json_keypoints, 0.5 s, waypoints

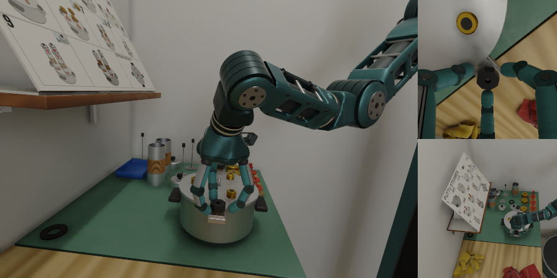R 558 185 125, 0 0 -100, -29 96 0, 42, tips 0 -30 152, 25 15 152, -25 15 152. Base. Camera 576 568 341, 2 -97 -22, -100 -4 7
{"arm": {"points": [557.8, 184.3, 245.5, 566.6, 154.9, 125.4, 548.7, 214.3, 125.6], "thumb": [0.0, -29.7, 152.1], "index": [25.2, 14.6, 152.4], "middle": [-25.2, 14.6, 152.2]}, "base": [0.0, 0.0, 0.000]}

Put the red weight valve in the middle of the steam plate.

{"arm": {"points": [557.8, 184.5, 274.3, 566.7, 154.9, 154.3, 548.7, 214.7, 154.4], "thumb": [0.0, -30.2, 152.0], "index": [25.8, 14.6, 152.5], "middle": [-25.9, 15.1, 152.1]}}
